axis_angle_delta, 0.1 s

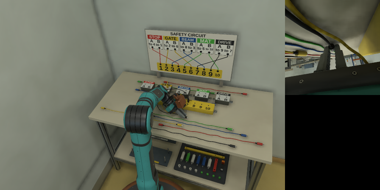R 570 -60 19, -13 -75 -64, 99 -17 0, 13. Base. Camera -440 -353 1150, 66 38 -66, 39 -91 -14

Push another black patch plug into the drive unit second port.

position: 0.0 -0.1 2.5; rotation: 0.41 -0.79 -0.46 0.1; gripper: 0.0
base: 0.0 0.0 0.0
